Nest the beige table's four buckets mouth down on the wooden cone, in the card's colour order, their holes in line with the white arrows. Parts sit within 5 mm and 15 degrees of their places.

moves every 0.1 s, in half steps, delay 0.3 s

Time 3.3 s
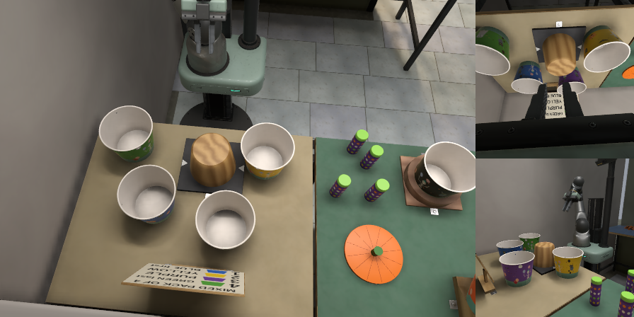C563 R478675417498582443600500496022e426638522

B500502500
B500509500
B500517500
B500526500
B500534501
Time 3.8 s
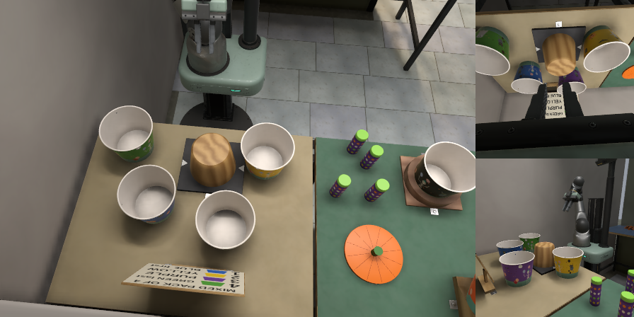C563 R479675417498582443600500496022e425638522

B500542501
B500548501
B500553501
B501558501
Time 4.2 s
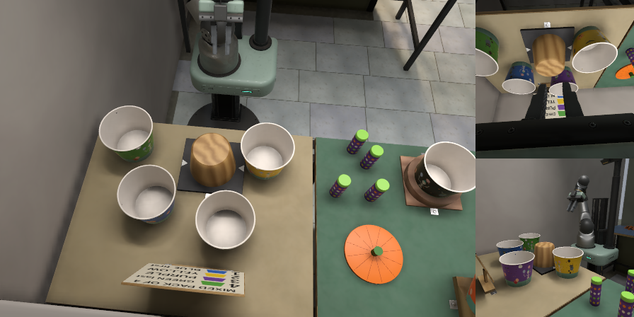C563 R492675416498582443600500496022e436638521

B501562501
B500565501
R499498503 B500567501
B500568501
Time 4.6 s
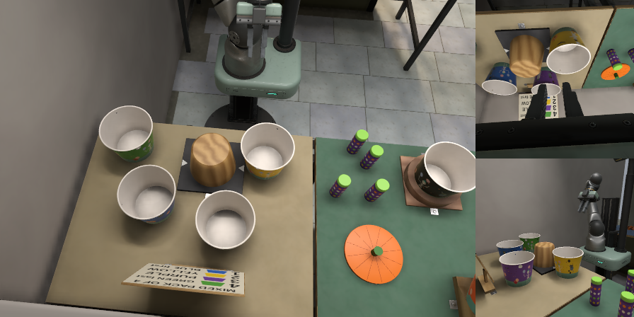C563 R516675413498582443600500496022e459638518

B501568501
B501567501
B500564501
B501560501
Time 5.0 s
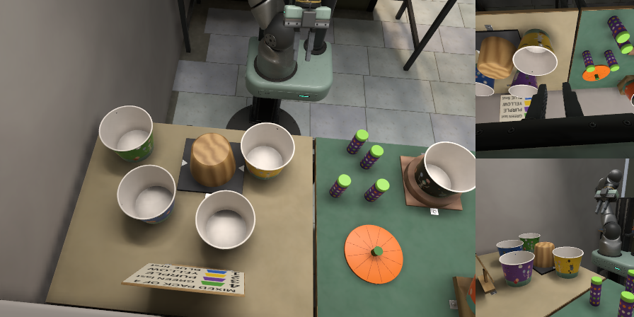C563 R547674411498582443600500497022e489638516

B501556501
B500551501
B501545500
B501538500
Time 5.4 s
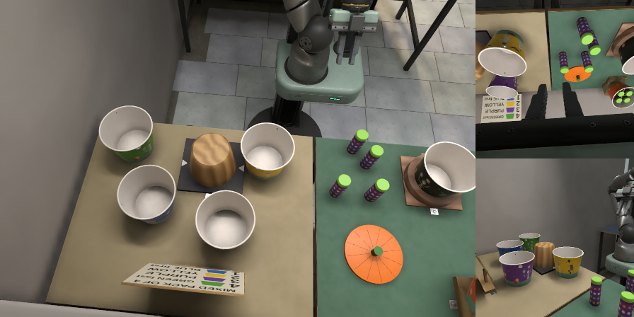C563 R575675408498582443600500497022e518638513

B500531501
B500523501
B500514500
hold
